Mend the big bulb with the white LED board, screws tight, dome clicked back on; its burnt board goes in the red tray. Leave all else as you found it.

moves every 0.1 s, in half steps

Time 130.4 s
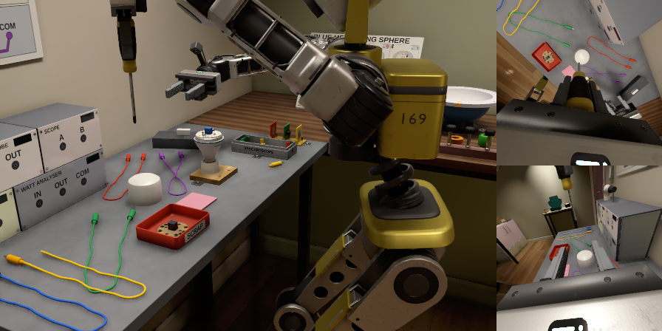C521 R455567551458509410409498542046e547553622 L437537508499600500479499598032e482503456

hold
hold
hold
B499500495
B496500481
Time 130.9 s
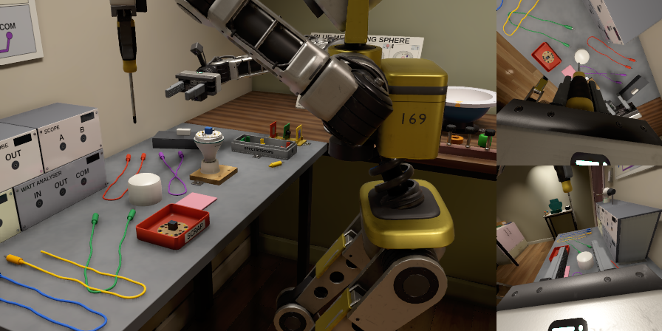C521 R455567552457509410410498543046e547554622 L437537509499600500479499598032e482503456

L501498502 B493500463
R503500503 B490500449
B489501444
B489501448
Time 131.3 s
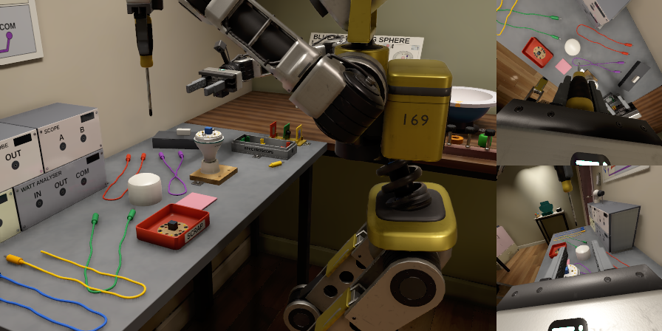C521 R468567565445509417416498555046e569553622 L445537525499600500493500600032e482504466

B492500460
B496500478
R497500499
hold
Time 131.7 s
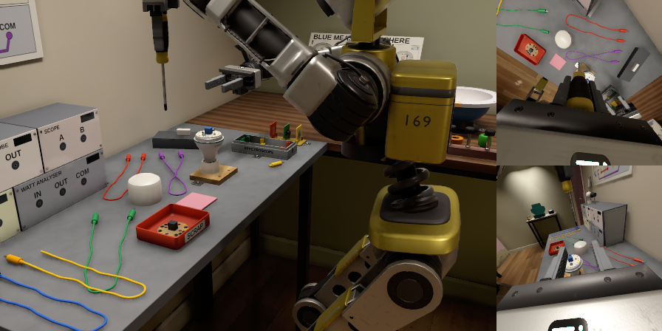C521 R477567572439508421421498561046e582553620 L450537534499600500501500600032e482503472

hold
R500500500
hold
hold
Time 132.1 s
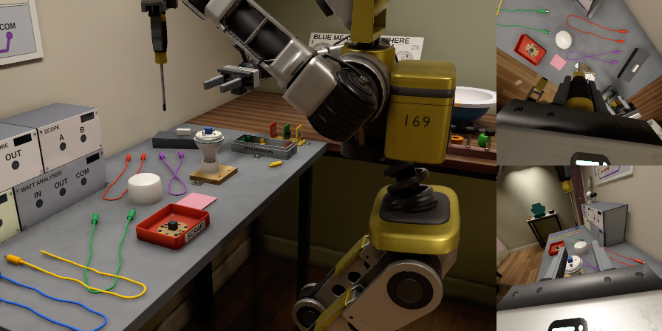C521 R476567571439509421421498561046e581554620 L449537533499600501501499600032e482503472

L503500501
L517508508500502500500
L532516516
L548526524500504500500
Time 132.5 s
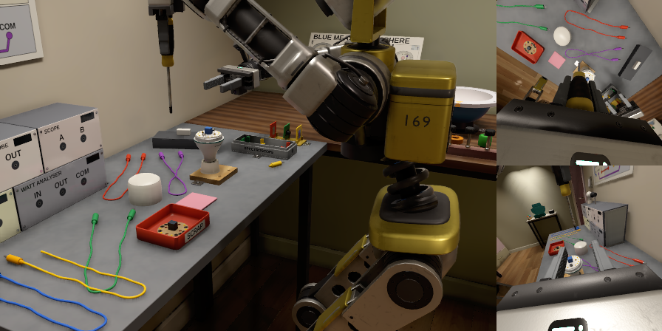C521 R476567571439509421421498561046e581554620 L454539535499600501502499600032e482503471

L561532531500506500500
L566534533500506500500
L563534532499504498500
L549528526499504498500
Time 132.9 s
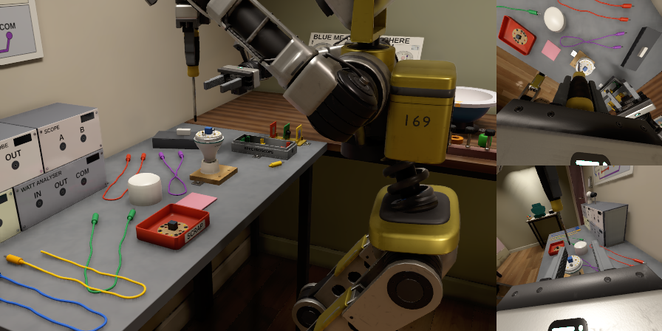C521 R476567571439509421421498561046e581554620 L468547542499600500506500600032e483502472

L535520519
L519508509502502499500
hold
hold
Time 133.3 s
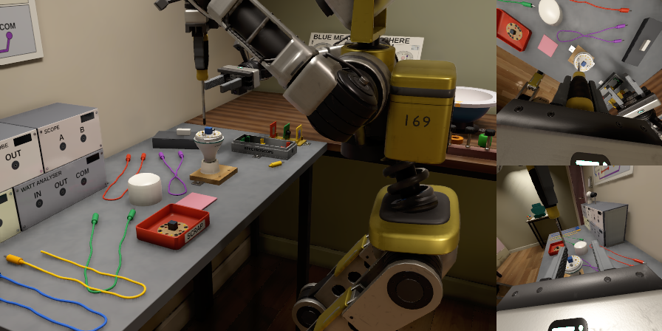C521 R476567571439509421421498561046e581554620 L471549544500600501507499600032e484502473

hold
hold
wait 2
L497516499500508500500
L495532498500512500500
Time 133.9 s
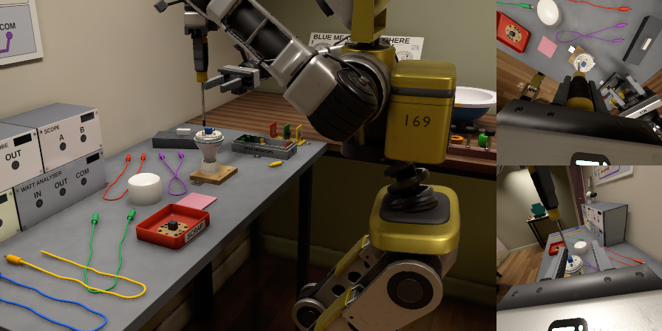C521 R476567571439509421421498561046e581554620 L471551544500600501511499599032e483503473

L497532497498504501500
L499522498500502500500
L502512499500540500500
L500504500500584500500
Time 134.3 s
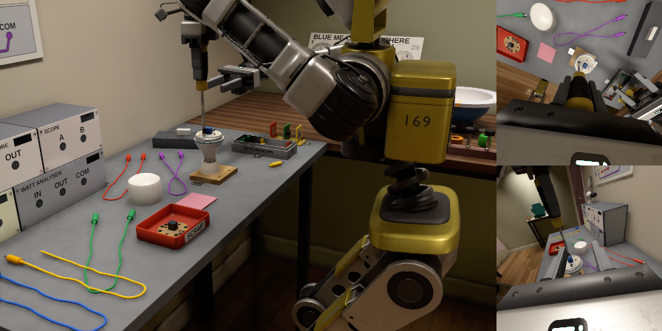C521 R476567571439509421421498561046e581554620 L471555544500600501532499595032e481505472

L498502501500606500500
L500502500500612500500
L500502500500612500500
L500502500500612500500e492514502
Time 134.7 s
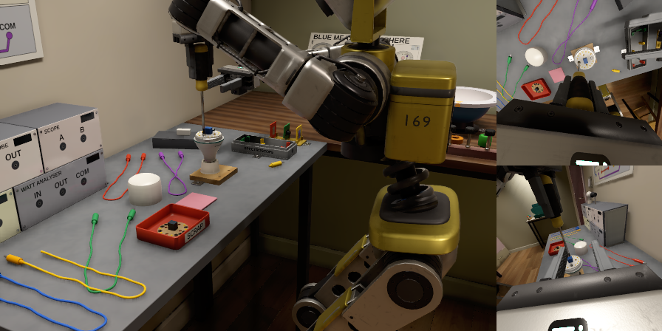C521 R476567571439509421421498561046e581554620 L471555544500600501591499541032e478509472

L500502500500612500500
L500502500500612500500
L500502500500612500500
L500502500500610500500
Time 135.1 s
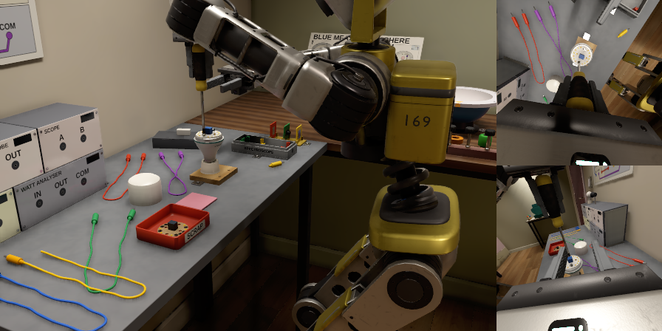C521 R476567571439509421421498561046e581554620 L471555544501600501592499460032e476513473

L499502498500610500500
L499502498500612500500
L499502498500612500500
L499502498500612500500
